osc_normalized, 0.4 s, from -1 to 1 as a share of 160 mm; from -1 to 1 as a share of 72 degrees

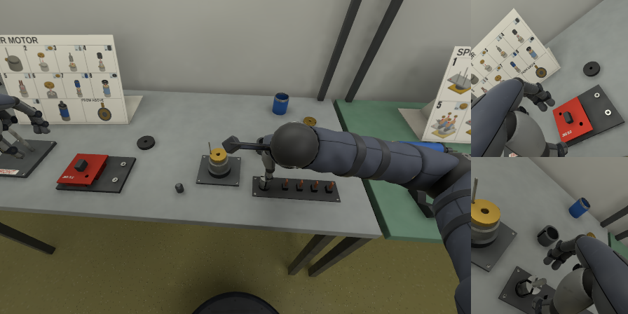R 455 -87 98, 0 0 -100, 100 -8 0, 50, tips 15 14 124, 24 79 125, 6 79 125, -10 40 66, -22 39 60. L 435 431 222, 0 -1 -100, -100 0 0, 56, tips 15 -11 124, 24 -82 126, 7 -82 125, -10 -41 66, -21 -39 59. Base. Head 0 50. Camera 127 0 529, 64 0 -76, 0 -100 0

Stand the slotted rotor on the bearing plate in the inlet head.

[0.000, 0.001, -0.118, 0.000, 0.000, 0.000, 0.03, 0.000, -0.014, 0.000, 0.000, 0.011, 0.000, 0.002, -0.004, 0.000, 0.000, 0.006, 0.000, 0.000, 0.000, 0.000, 0.000, 0.000, 0.000, 0.000, 0.000, 0.000, -0.16, 0.000, 0.000, 0.000, 0.000, 0.000, 0.000, 0.000, 0.000, 0.000, 0.000, 0.000, 0.000, 0.000, 0.000, 0.000, 0.000, 0.000, 0.000, 0.000, 0.000]
